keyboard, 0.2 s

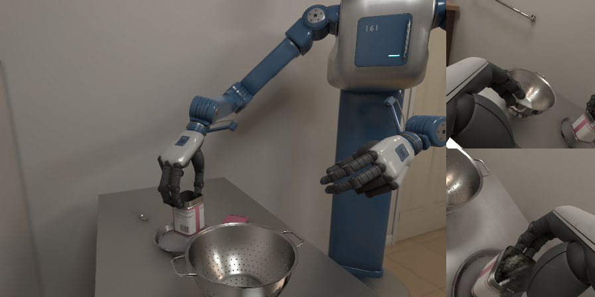R -113 328 799, 1 100 0, -60 1 -80, 67, tips 22 21 177, 33 109 178, 9 109 178, -14 60 79, -31 59 72. L 277 237 702, -78 53 33, 39 1 92, 98, tips 21 -7 177, 34 -126 178, 9 -126 178, -14 -57 94, -30 -55 85. Camera 1324, 0 22 97, 100 1 0

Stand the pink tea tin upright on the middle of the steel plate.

R> a9 f13 w2 x14
